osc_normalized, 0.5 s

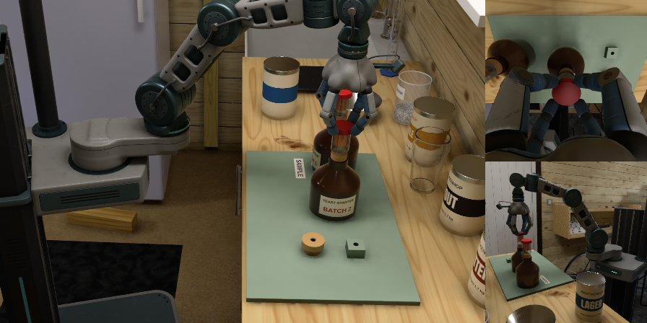R 565 -285 239, 0 -1 -100, -86 -51 0, 43, tips 0 -30 156, 30 0 157, 0 32 157, -32 0 157. Base. Camera 31 -1419 938, 22 81 -55, 97 -25 3

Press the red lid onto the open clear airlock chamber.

[-0.016, 0.008, 0.141, -0.064, -0.086, 0.000, -0.07, 0.000, -0.140, 0.007, 0.136, 0.000, 0.003, 0.000, 0.123, 0.002, -0.124, 0.000, 0.004, 0.000, 0.000, 0.000]
